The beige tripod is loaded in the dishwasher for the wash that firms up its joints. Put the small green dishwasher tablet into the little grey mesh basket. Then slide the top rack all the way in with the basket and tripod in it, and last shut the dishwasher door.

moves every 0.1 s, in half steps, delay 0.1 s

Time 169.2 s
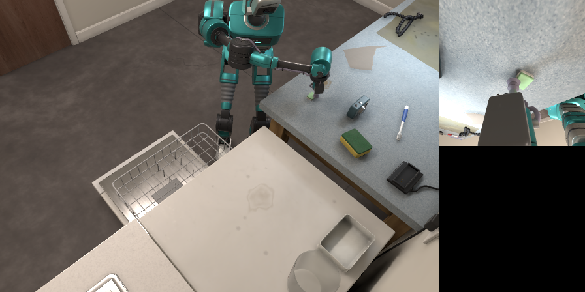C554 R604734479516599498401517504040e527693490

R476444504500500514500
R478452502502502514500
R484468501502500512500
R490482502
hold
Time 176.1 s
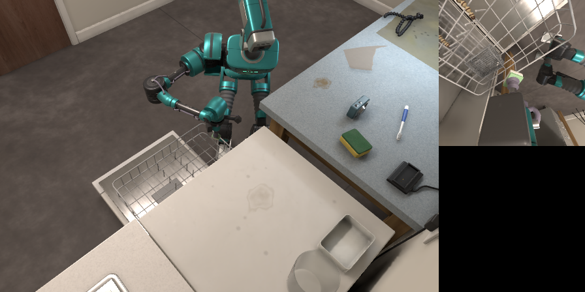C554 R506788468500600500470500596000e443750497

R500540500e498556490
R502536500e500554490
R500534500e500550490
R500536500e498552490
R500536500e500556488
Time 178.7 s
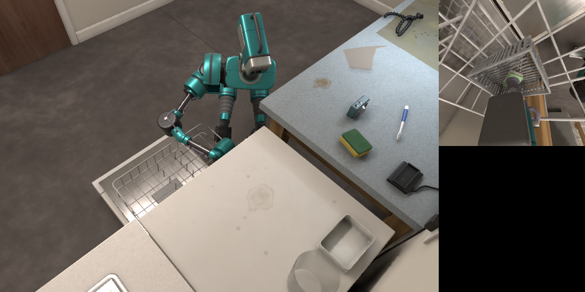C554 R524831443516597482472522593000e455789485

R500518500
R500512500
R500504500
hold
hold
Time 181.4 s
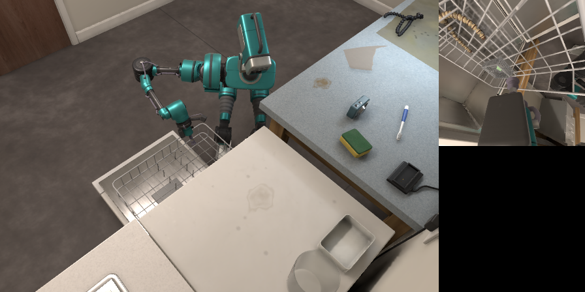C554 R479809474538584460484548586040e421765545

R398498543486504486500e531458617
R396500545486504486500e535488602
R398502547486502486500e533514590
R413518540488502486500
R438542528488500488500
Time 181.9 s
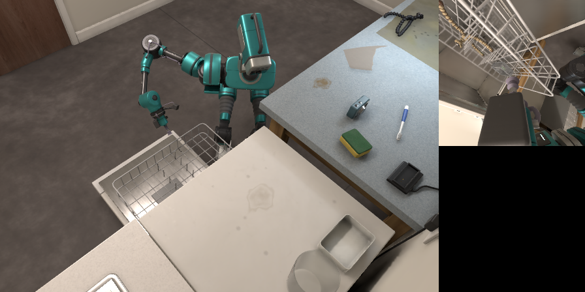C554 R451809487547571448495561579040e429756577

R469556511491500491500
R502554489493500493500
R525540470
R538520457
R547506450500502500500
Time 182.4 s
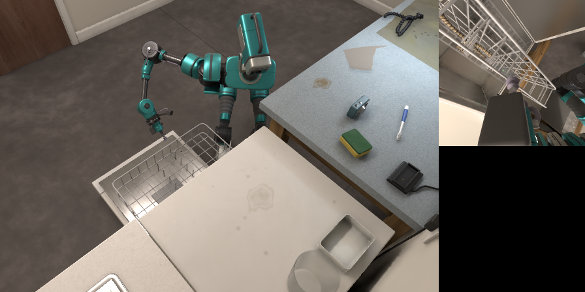C554 R448822485551564443499566575040e429765577

R550500447
R557500438
R567500426
R574500419
R576500419
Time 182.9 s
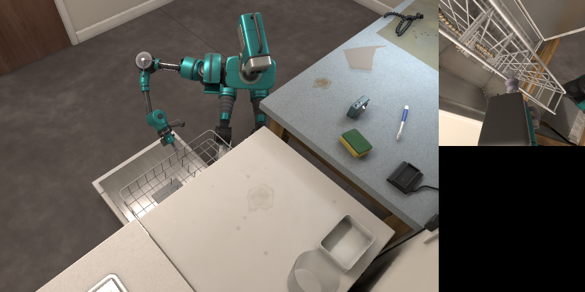C554 R464822467551564443500566575040e423766559

R576500419
R574500419
R574500419
R574498417e525514389
R574500419
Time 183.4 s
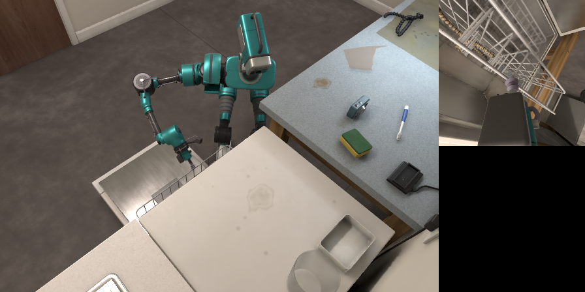C554 R485822445551564443500567575040e423774530

R574500419
R574500419
R574500419
R572500420
R572500420
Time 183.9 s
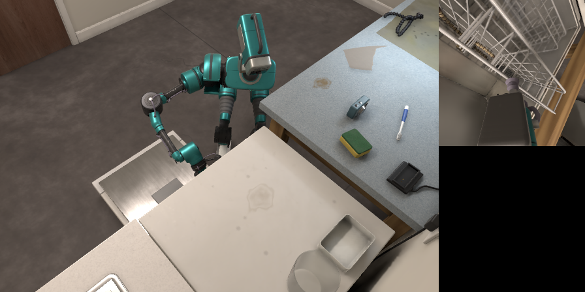C554 R505821422551564443500567575040e435776501

R567502424e570506430
R559502436e566508443
R543502451e552508459
R529502465e536506474
R519502477e526504484
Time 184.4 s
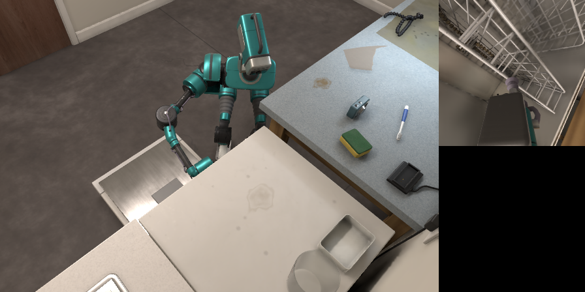C554 R521821404551564443500566575040e452778484

R515500481
R512500486
hold
hold
hold
R490492512502500502500
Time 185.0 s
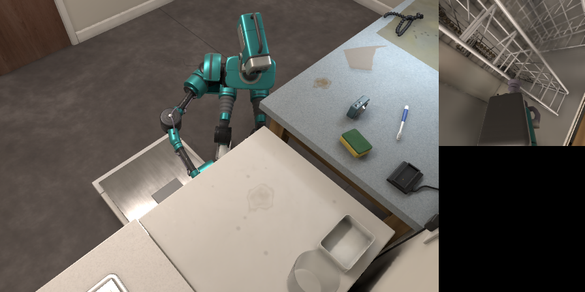C554 R524821401551564443500567575040e457779481

R476482528505502503500
R461476547507504505500
R449472563511504506500
R443480576513504508500
R441498585513506508500
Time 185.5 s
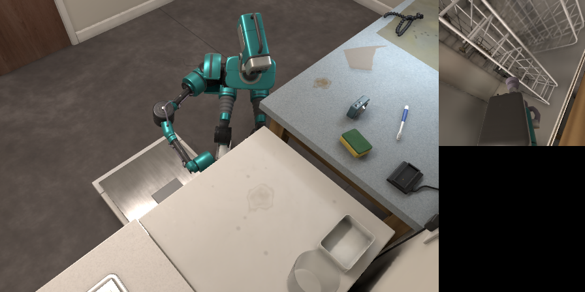C554 R516816411547569445499563578040e448772486

R443520584513506508500e448482555
R446540582515504508500e456492552
R450552579516504510500
R452558579514506510500
R454560578513506508500
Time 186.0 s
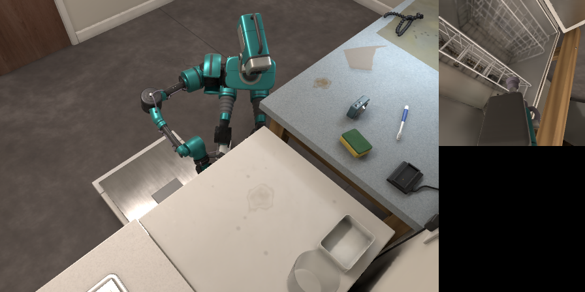C554 R503821431540577451499554584040e434768501

R456560576513506508500
R455560574513504508500
R455560574515504508500
R456560576514506510500
R456560576514506510500e484502541
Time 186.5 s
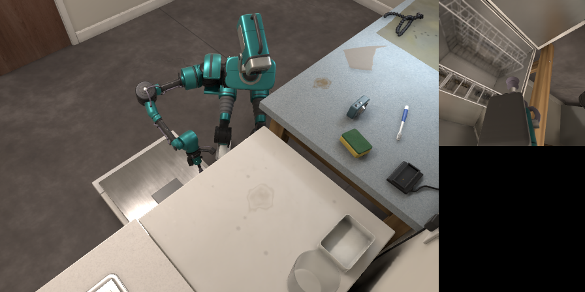C554 R489839454530587460500541591040e427772515

R455560574513506508500
R455558572513506508500
R456560576513506508500
R458558576513504508500
R455558574513504508500
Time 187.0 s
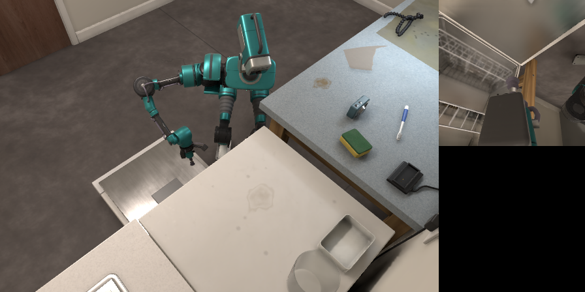C554 R477856475521593470503530595040e423774527

R455560574514506510500
R455560574514506510500
R455558574513506508500
R455558574513506508500
R455558574511506508500
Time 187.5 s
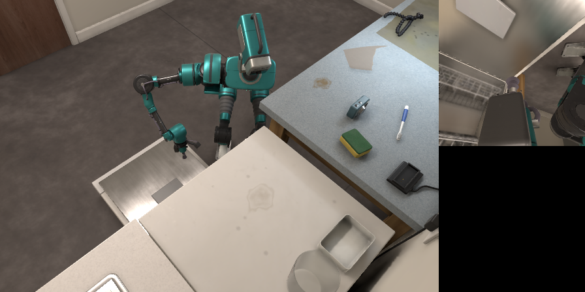C554 R464872496512597481506518598040e422776535

R455560574511506508500
R455560574513506508500
R455558574514504510500
R457560574514504510500e506530499
R460568567513506508500
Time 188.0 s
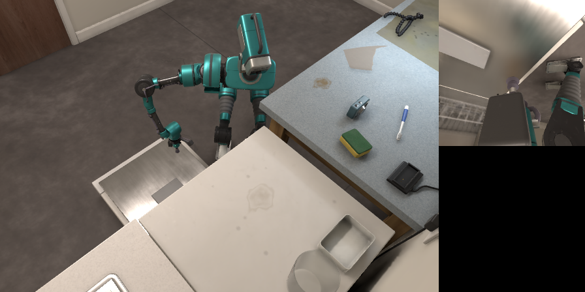C554 R452889517504600493510507599040e423780534

R463576563511506508500
R469584549509504507500
R476588538505502503460
R484584525
R490576516
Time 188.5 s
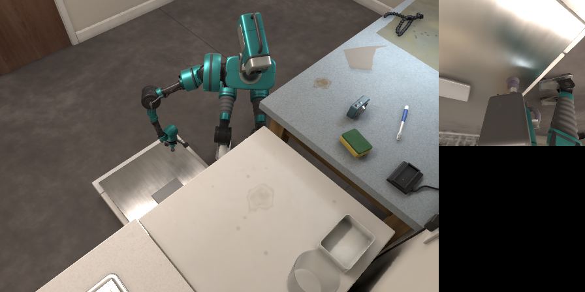C554 R443911532498600502514498599040e428797530

R495556507
R498538502
R498528500
R498522500
hold
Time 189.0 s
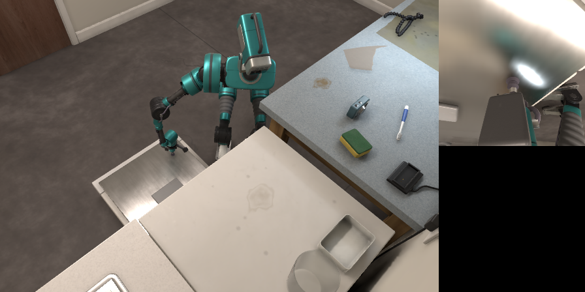C554 R442925535498600502514499599000e437810525

R500506500
hold
hold
hold
R502490498502500502500
R503474495505500505500
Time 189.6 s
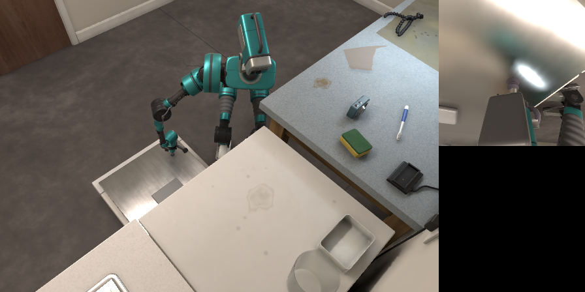C554 R442926535498600502514498599000e438811525

R505452493507500507500
R509436491509500509500
R510422486512502510500
R514412484512502512500
R517408479514500514500
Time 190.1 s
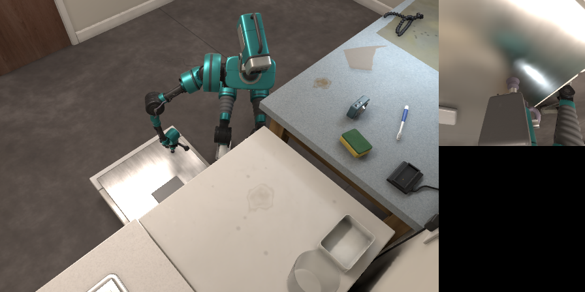C554 R443913533491599510514491599000e430799526

R521406476516500514500
R524408472514500514500
R527408469514500514500
R529410467514500514500
R533410464514500514500
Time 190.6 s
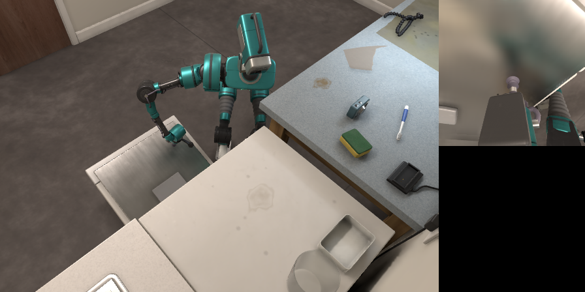C554 R447890529479595522516481597000e424784531

R536412462516500514500
R538412459516500514500e501486471
R540412457515500516500
R541414453515500516500
R545418452516500514500
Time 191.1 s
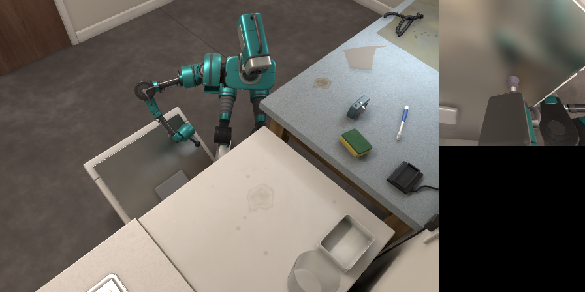C554 R456864518467587536520469593000e424780527

R547420450516500514500e525496427
R548422448516500514500
R546426448514500514500
R543436453512498512500e537492429
R538446457512498510500e536480433
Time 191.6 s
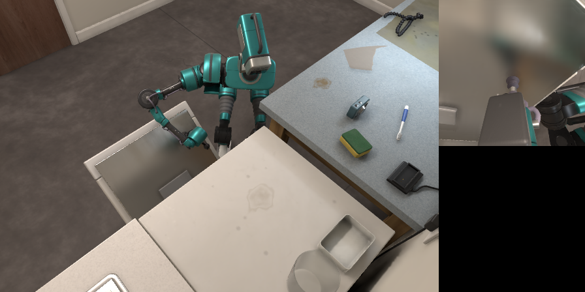C554 R468844506457576549525458587000e430779510

R531458467509500507500e534474444
R524470474505500505500e526476459
R516482483e517488477
R509490491500500502530e506492489
hold
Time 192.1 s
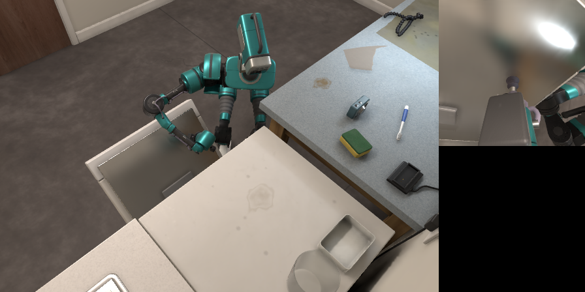C554 R474835499452570553527454585000e437775498

hold
hold
hold
hold
R500496500500500498500
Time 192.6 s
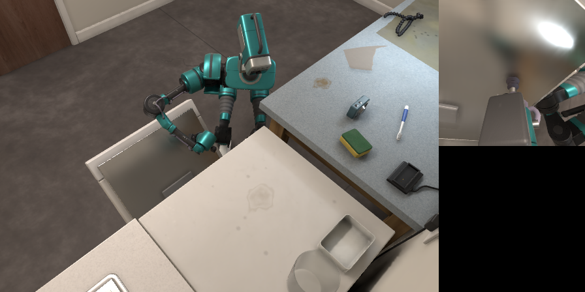C554 R475835499452569553527454584040e437774497

R504486497497502494500
R505474495494504489500
R502456500491506481500
R495442509488506474500
R487438520485508470500
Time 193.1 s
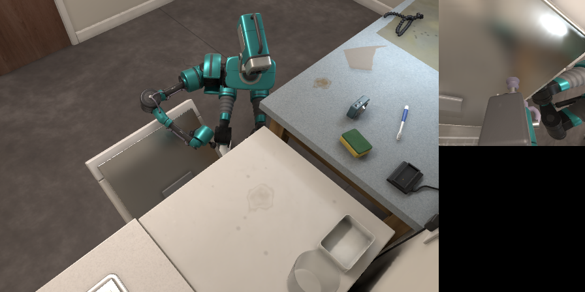C554 R475827498462577550525456586040e434771502

R478442530485510470500
R473444537485510470500
R472446539485510470500
R470448541487508470500
R470450541487508470500
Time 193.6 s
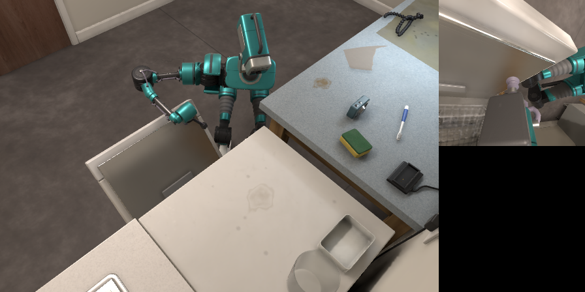C554 R469811507491592539521463591040e422767533

R470450541485510470500
R468450542485510468500
R467454546487508468500
R465462548487508470500e541484619
R462476551485510470500e556464619
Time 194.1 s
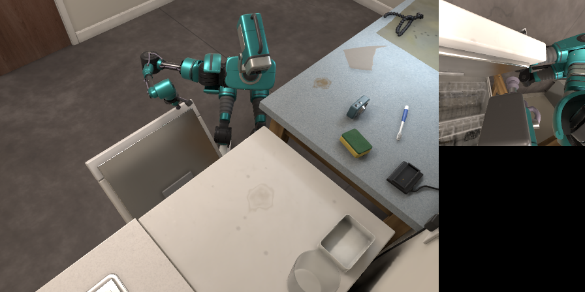C554 R460797520523594524518472594040e425774569

R460490555485510470500e565476613
R460510555485510470500e568482594
R462526553487508470500e563478575
R465540548485508470500e556478558
R469548544485508470500e543480540
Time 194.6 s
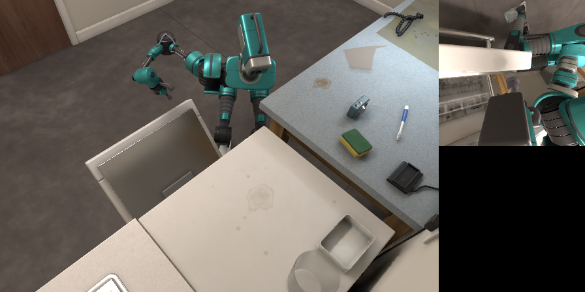C554 R449799534551586507520480596040e443766597

R474552541485508470500e528482524
R477558536485510470500e516486512
R486564525485510470500e500492500
R498568512483508470500e486500488
R512566496483508470500e476508479
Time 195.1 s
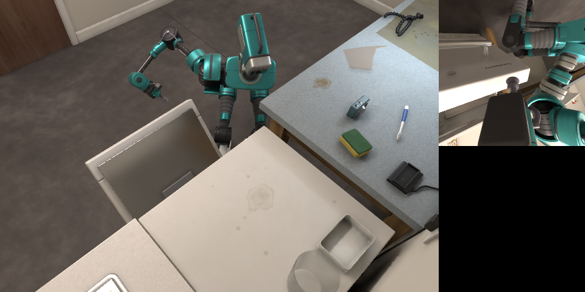C554 R444815543574566490524488596040e449763603

R521564482485510470500e474528478
R528556473485510472500
R529546469486508474500
R526536472488506478500
R519526479492506485500
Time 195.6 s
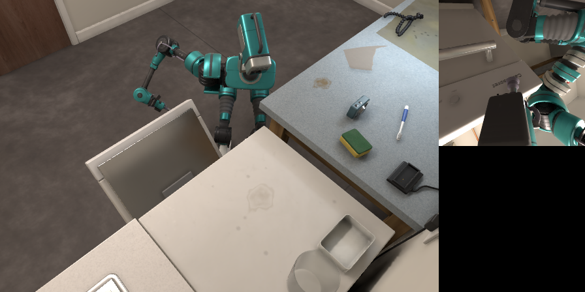C554 R450831538588541475529494595040e443771598

R511514490497504492500
R504504497
hold
hold
R509488491
R517474481
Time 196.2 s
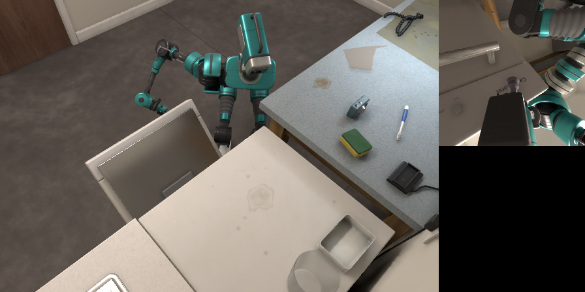C554 R452833536589536473531495595040e443776596

R522466476
R526460472
R533450464e493468495
R543438455498500498500e491464493
R553430449e492478491
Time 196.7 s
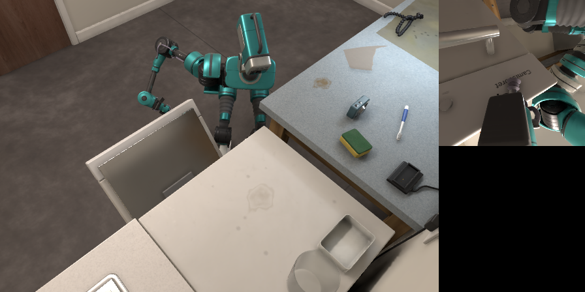C554 R458824528589536472531495595040e442771597

R556428442e490488489
R559428440e487498484
R563430437e480500475
R565434437
R564438435
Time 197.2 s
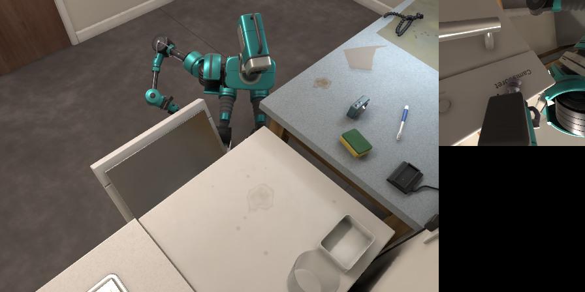C554 R473806513589536472531495595040e439768593

R564440433
R566444433500500498500
R568448430
R568450430
R569454428
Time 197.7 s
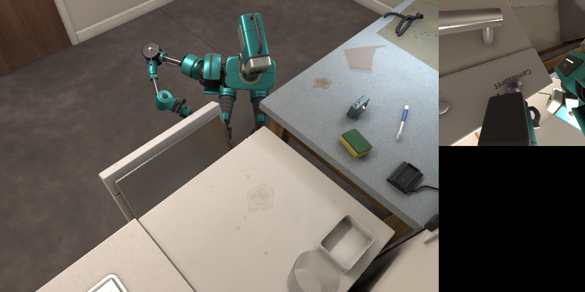C554 R489791495589535473531495595040e427768575

R571456426
R571460426
R571464426498500498500
R573468423
R572472421e519490369
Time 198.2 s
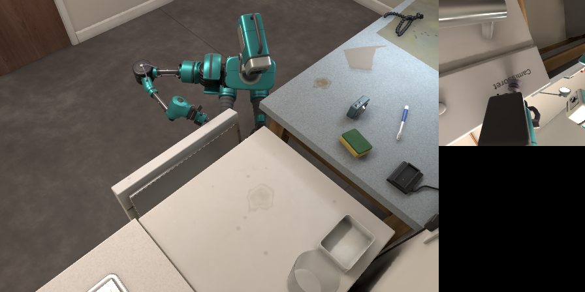C554 R508780476590535473531495595040e421769542

R571476426e528484382
R566480431e532482398
R555486440
R545488452
R536492462
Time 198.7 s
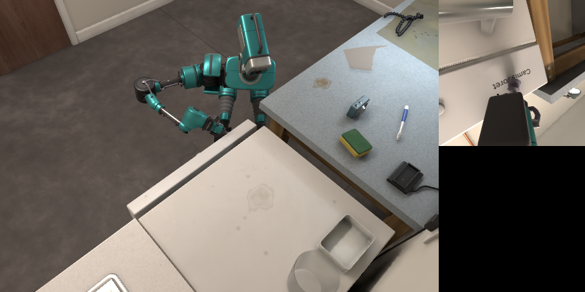C554 R525774457590534473530495595040e428766512

R531494467
R527496469
R522498474
R512498486
R503498495
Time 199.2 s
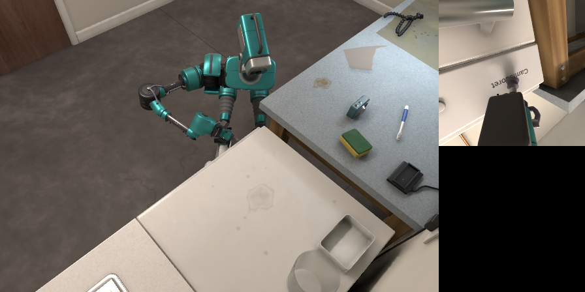C554 R533772449590534473531495595040e434764501

hold
hold
R487498508
R472496517
R458494527
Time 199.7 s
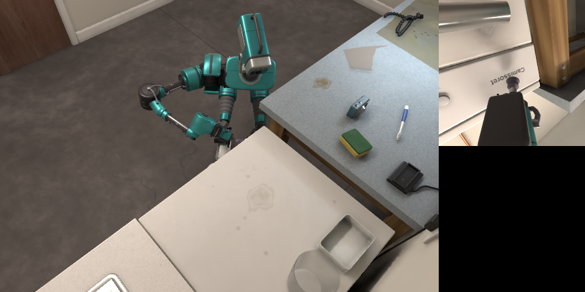C554 R531772449590534472531496595040e434764502

R449490533
R443488536
R443490536
R452492530
R465494522
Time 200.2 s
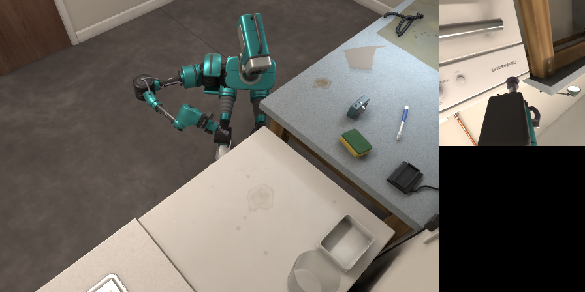C554 R517769458590534472531496595040e426766517

R484496511
hold
R500500500
hold
hold
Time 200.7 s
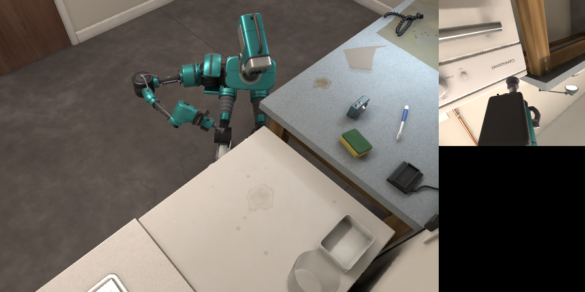C554 R513769461590534473531496595040e424766523

hold
hold
hold
hold
hold
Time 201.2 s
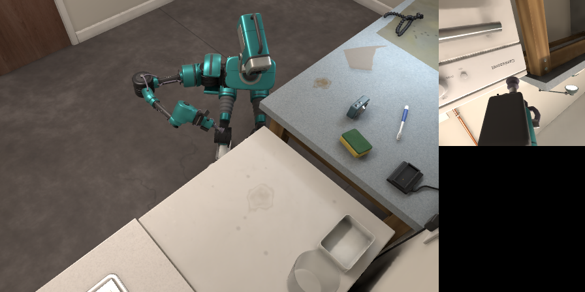C554 R513769461590534473531496595040e424766523

done
